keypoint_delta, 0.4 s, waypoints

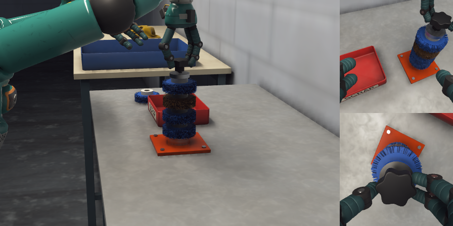R 27 234 1227, -1 100 -1, 78 1 63, 38, tips 0 -30 145, 12 26 146, -12 26 147. L -99 204 1364, 74 65 -19, -24 0 -97, 104, tips 0 61 145, 12 -60 147, -12 -60 147. Base. Camera 464, 0 29 96, 100 0 0

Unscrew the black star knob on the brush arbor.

R501496501509500510490500491t500501500i500500500m500500500 L500500500499499496501500505t500500501i500500500m500500500 B500500500
